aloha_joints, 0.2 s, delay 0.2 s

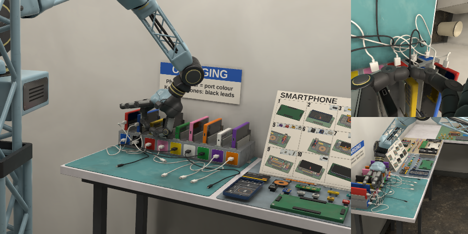R joints 19 67 -19 74 -122 -65 45, 800 -260 87, 16 53 -83, 30 78 55, 0, tips 0 -13 158, 30 125 157, 0 10 161, -30 123 158. Torso joints 644. Camera -938 -542 495, 97 10 -20, 12 -99 5
[0.336, 1.161, -0.333, 1.293, -2.130, -1.142, 0.781, 0.00, 0.000, -0.013, 0.158, 0.030, 0.125, 0.157, 0.000, 0.010, 0.161, -0.030, 0.123, 0.158, 0.644]

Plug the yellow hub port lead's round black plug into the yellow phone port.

[0.312, 1.152, -0.351, 1.301, -2.134, -1.106, 0.797, 0.00, 0.000, -0.002, 0.150, 0.030, 0.125, 0.157, 0.000, -0.008, 0.150, -0.030, 0.124, 0.158, 0.644]
